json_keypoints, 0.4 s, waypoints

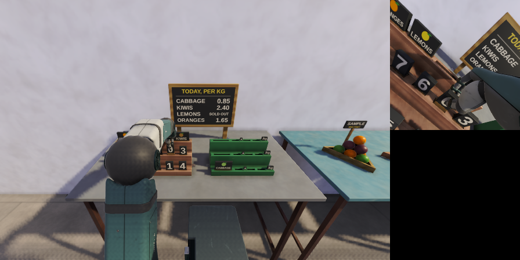R 80 -634 144, 0 -11 -99, 0 -99 11, 7, tips 15 34 124, 24 56 125, 6 56 125. Base. Head -90 28. Camera -60 81 630, 0 -88 -47, -100 0 0
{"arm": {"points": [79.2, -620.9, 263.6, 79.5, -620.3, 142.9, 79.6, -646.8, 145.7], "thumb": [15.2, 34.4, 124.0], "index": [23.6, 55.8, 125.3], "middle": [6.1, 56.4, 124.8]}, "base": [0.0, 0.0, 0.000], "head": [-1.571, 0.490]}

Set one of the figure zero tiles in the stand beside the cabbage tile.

{"arm": {"points": [79.2, -595.0, 302.7, 79.5, -596.2, 182.3, 79.6, -616.1, 184.2], "thumb": [16.5, 49.7, 118.8], "index": [22.2, 48.1, 122.4], "middle": [5.6, 49.4, 121.4]}}
